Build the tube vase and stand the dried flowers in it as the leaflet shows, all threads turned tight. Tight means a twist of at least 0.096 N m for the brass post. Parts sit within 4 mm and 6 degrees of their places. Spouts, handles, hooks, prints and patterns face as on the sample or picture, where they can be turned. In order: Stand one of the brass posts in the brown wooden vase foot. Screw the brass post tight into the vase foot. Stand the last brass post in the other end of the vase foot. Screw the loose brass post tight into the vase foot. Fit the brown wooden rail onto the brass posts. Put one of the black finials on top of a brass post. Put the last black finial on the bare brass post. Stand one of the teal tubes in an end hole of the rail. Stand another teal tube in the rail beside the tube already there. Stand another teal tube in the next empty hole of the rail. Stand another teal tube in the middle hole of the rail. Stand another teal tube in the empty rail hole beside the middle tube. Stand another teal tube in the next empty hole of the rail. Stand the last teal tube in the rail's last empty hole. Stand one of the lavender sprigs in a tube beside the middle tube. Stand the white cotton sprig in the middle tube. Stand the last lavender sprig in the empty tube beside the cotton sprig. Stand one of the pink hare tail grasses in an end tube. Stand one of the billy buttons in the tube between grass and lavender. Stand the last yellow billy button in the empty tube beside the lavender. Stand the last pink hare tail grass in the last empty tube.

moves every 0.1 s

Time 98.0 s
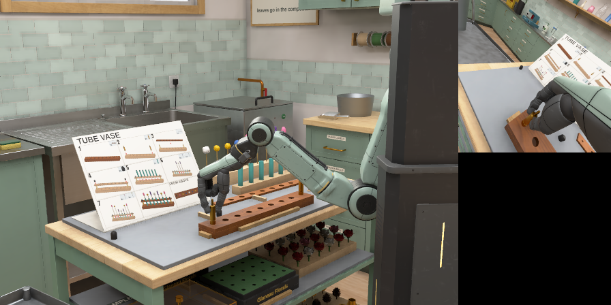C513 R485625630493600498407494536000t511543649i529567651m508554584r486551575e590617617

Ri497490496
Ri497490496
Rt510512497
Rt501499500i500502500
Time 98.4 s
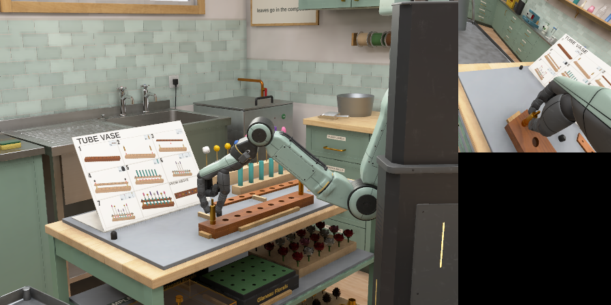C513 R485626630493600498407494536001t513541649i526569650m508554584r486551575e590617617

Rt499496499i502505499
Rt498497499i503504499
Rt497499500i504502500
R500500500t495502500i506498500
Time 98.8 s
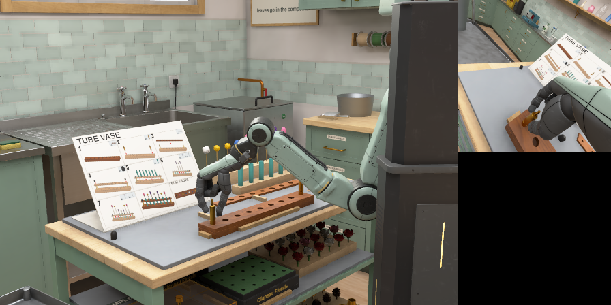C513 R485626630493600498407494536006t512538649i529573650m508554584r486551575e590617617

Rt493505500i506496500
Rt495506500i504495500
Rt500507500i500493500
Rt508510499i496490498
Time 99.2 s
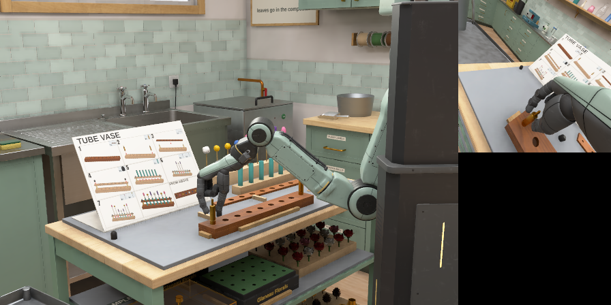C513 R485626630493600498407494536000t505544649i535568650m508554584r486551575e590617617

Rt511512498i493487496
Rt512508499i495491497
Ri496492497
hold
